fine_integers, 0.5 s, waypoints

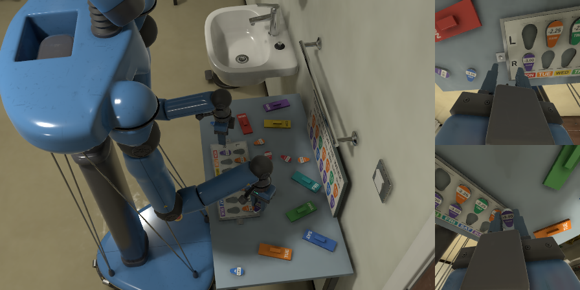R 419 -154 53, 0 -1 -100, 77 -63 0, 27. L 327 173 48, 1 3 -100, -31 -95 -3, 40. Base. Camera 243 -975 1440, 3 62 -78, 99 -10 -4
41884,-15371,5277,28341,13435,-12,2677,32652,17256,4816,-30773,4826,-22,4047,0,0,0

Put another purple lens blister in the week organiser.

34388,-14279,4591,31349,1420,48,2262,31384,24992,4609,-30476,7260,-29,4047,-5,5,3
